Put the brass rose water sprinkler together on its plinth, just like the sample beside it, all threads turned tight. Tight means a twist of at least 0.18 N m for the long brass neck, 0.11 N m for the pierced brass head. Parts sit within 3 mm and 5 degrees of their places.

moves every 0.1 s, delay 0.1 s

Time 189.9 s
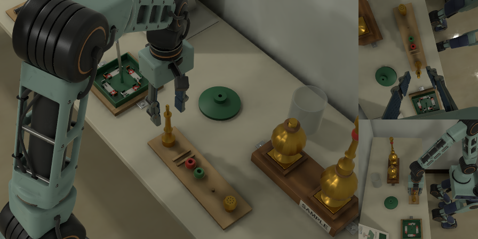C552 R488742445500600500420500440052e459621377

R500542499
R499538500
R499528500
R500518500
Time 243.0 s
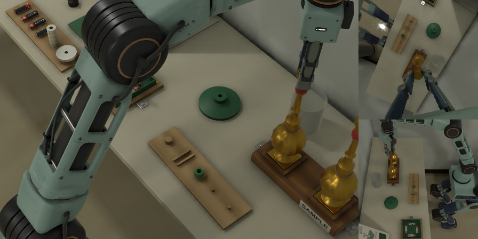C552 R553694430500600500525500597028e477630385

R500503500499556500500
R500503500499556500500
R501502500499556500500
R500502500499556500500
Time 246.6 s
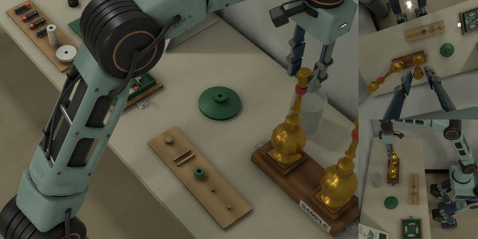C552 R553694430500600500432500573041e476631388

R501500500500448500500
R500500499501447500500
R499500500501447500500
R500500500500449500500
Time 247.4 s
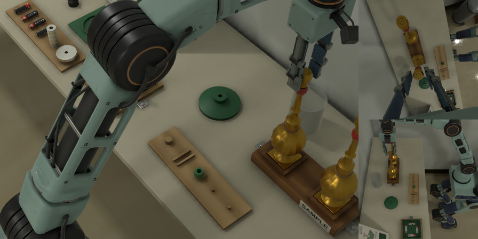C552 R553694430500600500427500431041e480630382

R500500500500448500500e502500497
R500500500501448500500
R500500500501448501500
R500500500500449500500
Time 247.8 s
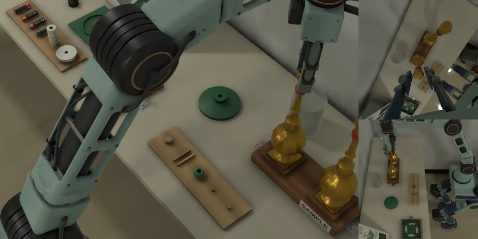C552 R553694430500600500497500400041e481630380

R500500500500459500500
R500500500500475500500
R500501500500484500500e508502491
R500501501500487500500e515504482
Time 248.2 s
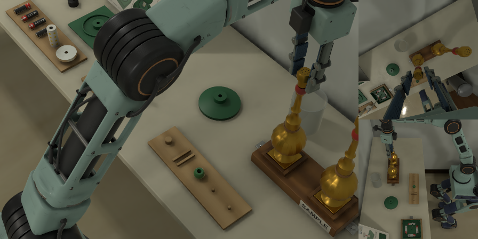C552 R553694430500600500548500412041e482631378

R501499499500492500500
hold
hold
R499500500500500500460
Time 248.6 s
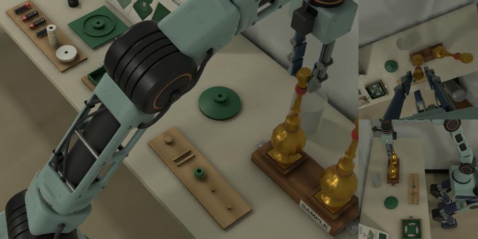C552 R553694430500600500556500417041e486632374

hold
R500500500
hold
hold
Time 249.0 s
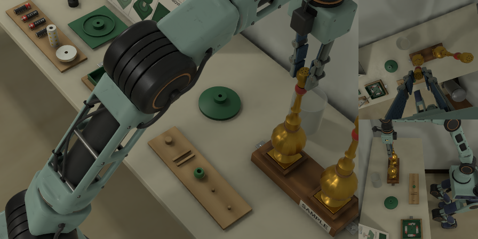C552 R553694430500600500557500418028e486631374

hold
hold
hold
R500500500500524500500
R500500500500547500500
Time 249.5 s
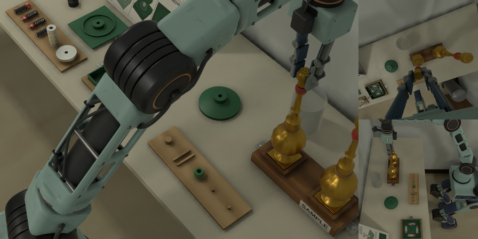C552 R553694430500600500552500415028e486631374

R500500500500554500500
R500500500500555500500
R500500501499555500500
R500500501499555500500
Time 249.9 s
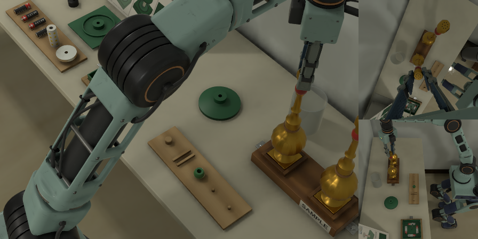C552 R553694430500600500473500404028e484631376

R500500500500555500500
R500500500500555500500
R500500500499555500500
R500500500499555500500
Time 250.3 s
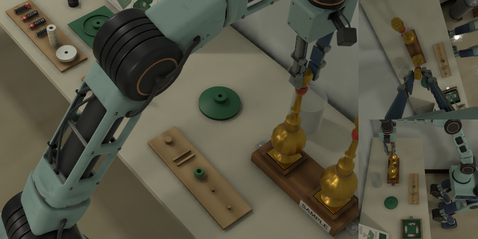C552 R553694430500600500411500455028e482630378

R500500500499555500500
R500500500499556500500
R500500500499555500500
R500501500500555500500
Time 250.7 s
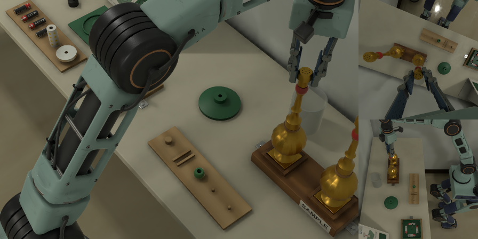C552 R553694430500600500407500536028e480630381

R500501500500556500500
R500500500499555500500
R500500500500555500500
R500500500500555500500
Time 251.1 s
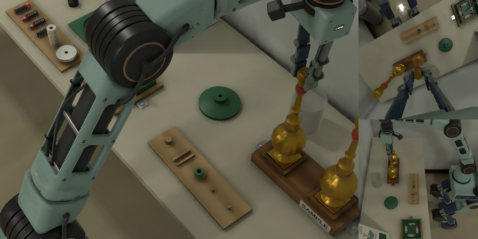C552 R553694430500600500464500593028e479630384

R500500500500555500500
R500500500499555500500
R500500500500556500500
R500500500500556500500
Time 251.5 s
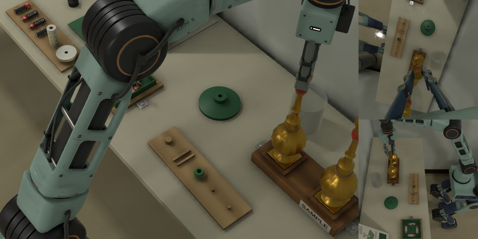C552 R553694430500600500544500590028e477631386

R500500500500556500500
R500500500499555500500
R500500500499555500500
R500500500500555500500
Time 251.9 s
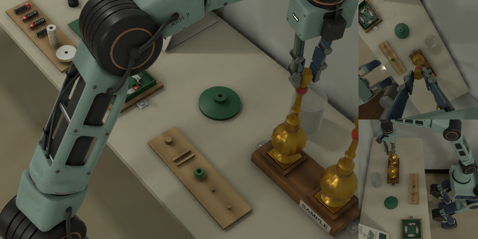C552 R553694430500600500596500527028e476631389

R500500500500556500500
R500500500500555500500
R500500500500555500500
R500500500500552500500
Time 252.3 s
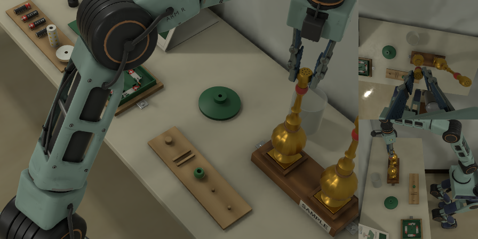C552 R553694430500600500585500447028e474632392

R500501500500540501500
R500501500500525501500e497505513
R500501500500518501513e492511526
R499500501500511500500e492512525
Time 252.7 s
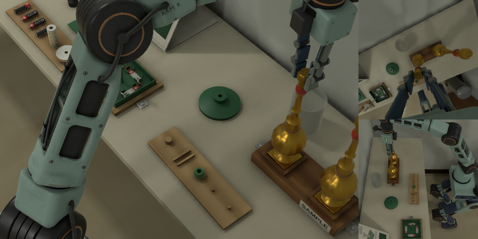C552 R553694430500600500546501411028e473633396

hold
R500499499499501500500
R501500499499500500500
R501501500500484500500
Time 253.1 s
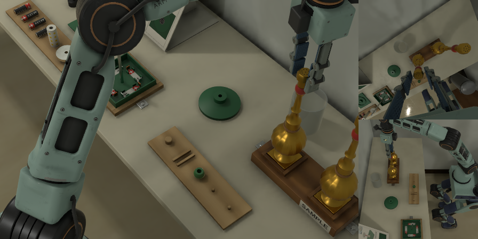C552 R553694430500600500540500408041e471636402

R500501499500463500500
R500500499500452500500
R500500501500449500500
R500500500500448500500
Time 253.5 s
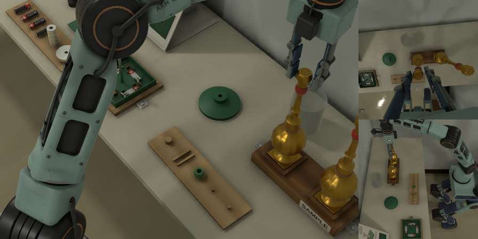C552 R553695430500600499582500443041e471635400

R500499500501448500500
R500499500501448501500
R500500500500448500500
R500501500500448500500
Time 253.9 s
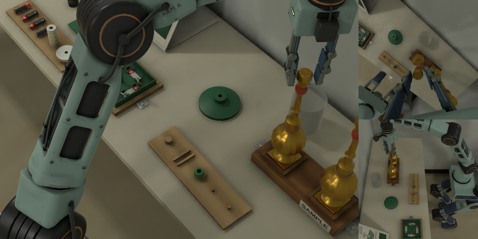C552 R553694430500600500598500518041e473633396

R499500500500449500500
R500500500500448500500
R500500500500448500500
R500500500500448501500
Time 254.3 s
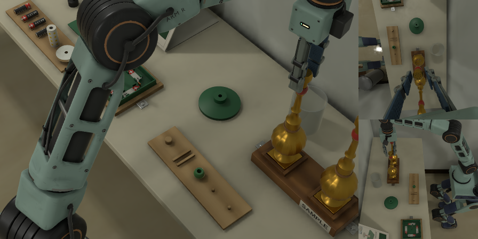C552 R553695430500600500557500582041e474632392

R500500500500448501500
R500500500501447500500e502498496
R500500500501448500500
R500500500500448500500
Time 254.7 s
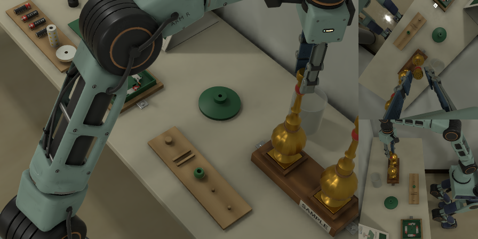C552 R553694430500600500482500598041e475631389

R500500500500448500500
R500500500500448500500
R500500500500448500500
R500500500500447500500
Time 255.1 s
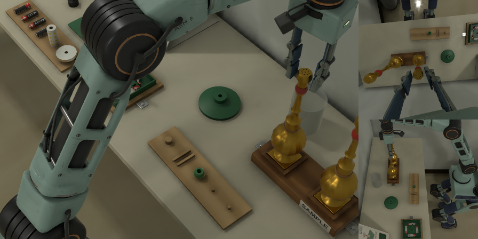C552 R553695430500600500418500557041e477631387

R500499500500448500500
R500500500500448501500
R500500500500448501500
R500501500501448500500
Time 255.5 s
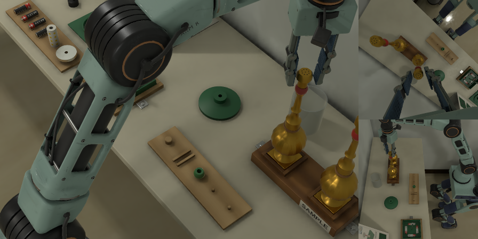C552 R553695430500600500402500482041e479630384

R500500500501448500500
R500500500500448500500
R500500500500448500500
R500500500500448500500
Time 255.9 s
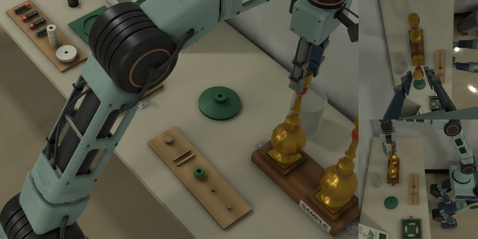C552 R553695430500600500443500418041e480630381

R500500500500448500500
R500500500500448500500
R500500500501448500500
R500500500501460500500
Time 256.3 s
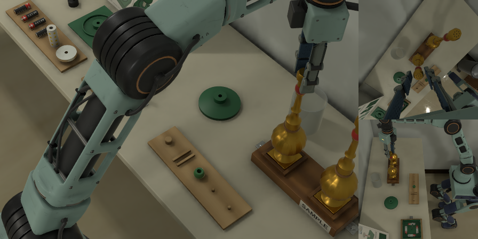C552 R553695430500600500518500402041e482631379

R500500500500475500500
R499501500500484501500e508502492
R500501500500487500500e515504483
R501499499500492500500
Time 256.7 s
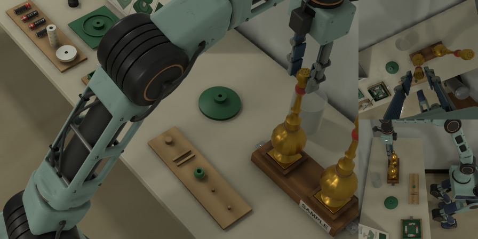C552 R553695430500600500553500415041e484631376

R500499500
hold
R500500500500501500460
hold
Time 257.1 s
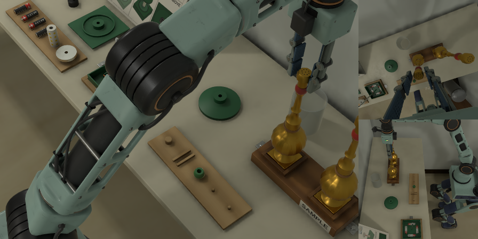C552 R553695430500600500557500418041e487632373

hold
hold
hold
hold
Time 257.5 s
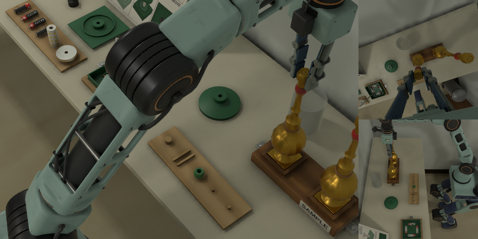C552 R553694430500600500557500418028e486632373

hold
hold
R500500500500522500500
R500500500500545500500
R500500500500554500500
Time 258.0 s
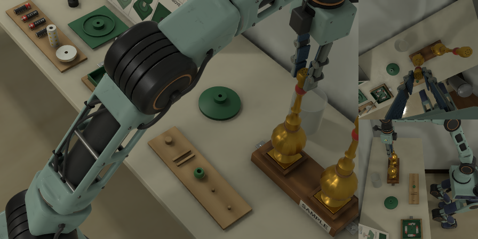C552 R553694430500600500536500407028e486632373

R500500500499554500500
R500500501499554500500
R500500500499554500500
R500501500499554500500
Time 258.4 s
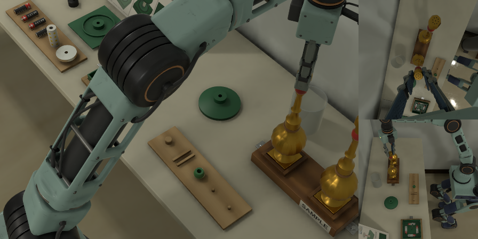C552 R553694430500600500457500410028e484631376

R500501500499555500500
R500501500499554500500
R500501500499555500500
R500501500499555500500
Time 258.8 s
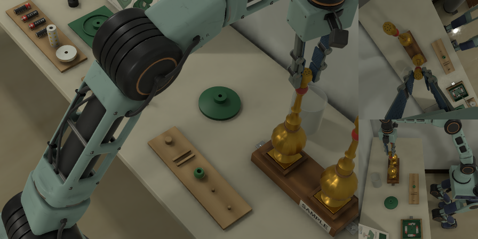C552 R553695430500600500405500470028e482630378

R500501500499554500500
R500501500500554500500
R500501500500554500500
R500501500500554500500
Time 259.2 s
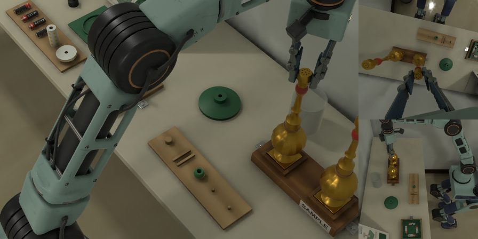C552 R553695430500600500413500550028e480630381

R500501501500554500500
R500501501500554500500
R500501500500554500500
R500501500500554500500
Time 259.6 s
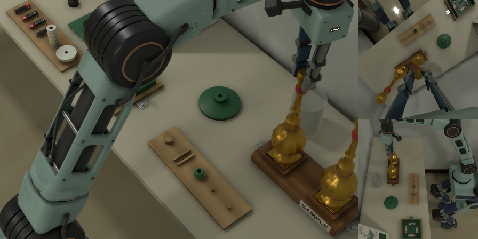C552 R553695430500600500477500597028e478630383

R500501500500554500500
R501500500500555500500
R501501500500555500500
R500501500500555500500
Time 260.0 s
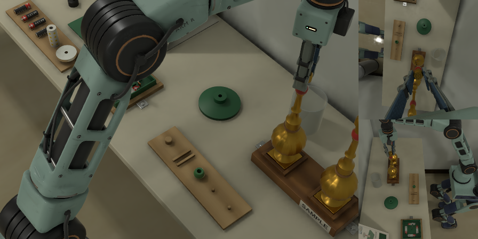C552 R553695430500600500555500584028e477630386

R500501500500555500500
R500500500500554500500
R500500500499554500500
R500500500499554500500
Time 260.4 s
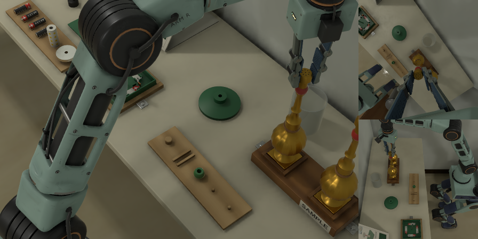C552 R553695430500600500599500517028e475631389

R500500500500554500500
R500500500500548500500
R500500500500541500500
R500500500500533500500
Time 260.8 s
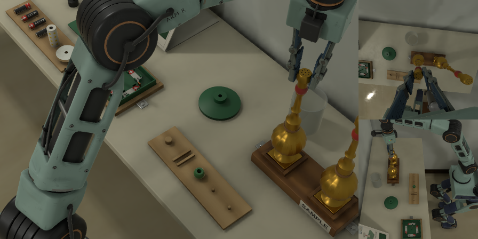C552 R553695430500600500583500444028e474632392

R500500500500526500500
R500500500500521500500
R500500500500517500500
R500500500500510500500
